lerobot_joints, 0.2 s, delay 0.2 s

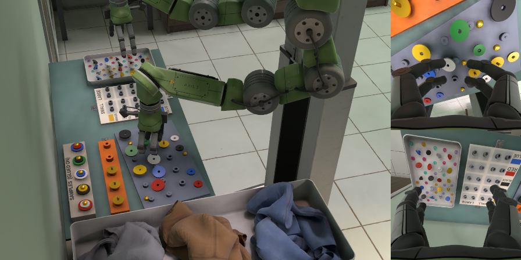R joints 35 -27 94 48 115 154 -10, 394 -419 164, 0 0 -100, 0 100 0, 126, tips 18 -74 147, 18 74 147, -18 74 147, -18 -74 147. L joints -27 -21 75 48 45 -125 130, 441 7 51, 1 -2 -100, -51 -86 1, 34, tips 18 25 130, 18 -25 130, -18 -25 130, -18 25 130. Torso joints 717. Base. Camera 803 1208 1174, -30 -70 -65, -92 38 0
{"right_j1.pos": 35.1, "right_j2.pos": -27.5, "right_j3.pos": 94.2, "right_j4.pos": 48.1, "right_j5.pos": 115.2, "right_j6.pos": 153.5, "right_j7.pos": -9.9, "right_grip.pos": 100, "right_thumb_x.pos": 18.4, "right_thumb_y.pos": -73.9, "right_thumb_z.pos": 146.7, "right_index_x.pos": 18.4, "right_index_y.pos": 73.7, "right_index_z.pos": 146.7, "right_middle_x.pos": -18.4, "right_middle_y.pos": 73.7, "right_middle_z.pos": 146.7, "right_ring_x.pos": -18.4, "right_ring_y.pos": -73.7, "right_ring_z.pos": 146.7, "left_j1.pos": -27.4, "left_j2.pos": -21.5, "left_j3.pos": 75.2, "left_j4.pos": 47.9, "left_j5.pos": 44.6, "left_j6.pos": -125.0, "left_j7.pos": 130.5, "left_grip.pos": 27, "left_thumb_x.pos": 18.4, "left_thumb_y.pos": 25.2, "left_thumb_z.pos": 130.2, "left_index_x.pos": 18.4, "left_index_y.pos": -25.1, "left_index_z.pos": 130.5, "left_middle_x.pos": -18.4, "left_middle_y.pos": -25.1, "left_middle_z.pos": 130.4, "left_ring_x.pos": -18.4, "left_ring_y.pos": 25.0, "left_ring_z.pos": 130.3, "t1.pos": 717.2, "forward.pos": 0.0, "left.pos": 0.0, "turn_left.pos": 0.0}

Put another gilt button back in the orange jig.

{"right_j1.pos": 35.1, "right_j2.pos": -27.4, "right_j3.pos": 94.0, "right_j4.pos": 48.2, "right_j5.pos": 115.3, "right_j6.pos": 153.4, "right_j7.pos": -9.8, "right_grip.pos": 100, "right_thumb_x.pos": 18.4, "right_thumb_y.pos": -73.8, "right_thumb_z.pos": 146.7, "right_index_x.pos": 18.4, "right_index_y.pos": 73.6, "right_index_z.pos": 146.7, "right_middle_x.pos": -18.4, "right_middle_y.pos": 73.6, "right_middle_z.pos": 146.7, "right_ring_x.pos": -18.4, "right_ring_y.pos": -73.6, "right_ring_z.pos": 146.7, "left_j1.pos": -34.4, "left_j2.pos": -32.8, "left_j3.pos": 80.6, "left_j4.pos": 53.0, "left_j5.pos": 44.2, "left_j6.pos": -124.9, "left_j7.pos": 137.3, "left_grip.pos": 27, "left_thumb_x.pos": 18.4, "left_thumb_y.pos": 25.4, "left_thumb_z.pos": 130.2, "left_index_x.pos": 18.4, "left_index_y.pos": -25.2, "left_index_z.pos": 130.4, "left_middle_x.pos": -18.4, "left_middle_y.pos": -25.2, "left_middle_z.pos": 130.3, "left_ring_x.pos": -18.4, "left_ring_y.pos": 24.2, "left_ring_z.pos": 130.3, "t1.pos": 717.1, "forward.pos": 0.1, "left.pos": 0.0, "turn_left.pos": 0.0}
